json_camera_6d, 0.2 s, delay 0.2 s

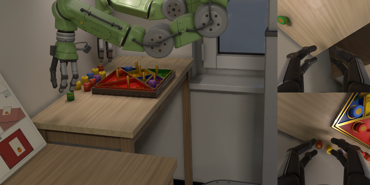R -144 -151 1976, 0 95 32, 18 32 -93, 38, tips 18 -27 147, 18 27 147, -18 27 146, -18 -27 147. L -247 -22 1518, -9 96 26, 52 27 -81, 38, tips 18 27 147, 18 -27 146, -18 -27 146, -18 27 146. Base. Camera 1340, -6 -94 -34
{"right": {"position": [-0.144, -0.151, 1.976], "rotation": [0.985, -0.056, 0.166, 0.175, 0.319, -0.932], "gripper": 0.038, "thumb": [0.018, -0.027, 0.147], "index": [0.018, 0.027, 0.147], "middle": [-0.018, 0.027, 0.146], "ring": [-0.018, -0.027, 0.147]}, "left": {"position": [-0.247, -0.022, 1.518], "rotation": [0.852, -0.061, 0.519, 0.515, 0.268, -0.814], "gripper": 0.038, "thumb": [0.018, 0.027, 0.147], "index": [0.018, -0.027, 0.146], "middle": [-0.018, -0.027, 0.146], "ring": [-0.018, 0.027, 0.146]}, "base": [0.000, 0.000, 0.000]}

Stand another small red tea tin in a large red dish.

{"right": {"position": [-0.151, -0.137, 1.999], "rotation": [0.985, -0.064, 0.162, 0.175, 0.327, -0.929], "gripper": 0.038, "thumb": [0.018, -0.027, 0.147], "index": [0.018, 0.028, 0.147], "middle": [-0.018, 0.027, 0.146], "ring": [-0.018, -0.027, 0.147]}, "left": {"position": [-0.247, -0.021, 1.518], "rotation": [0.853, -0.061, 0.519, 0.515, 0.268, -0.814], "gripper": 0.038, "thumb": [0.018, 0.027, 0.147], "index": [0.018, -0.028, 0.147], "middle": [-0.018, -0.027, 0.146], "ring": [-0.018, 0.027, 0.147]}, "base": [0.000, 0.000, 0.000]}
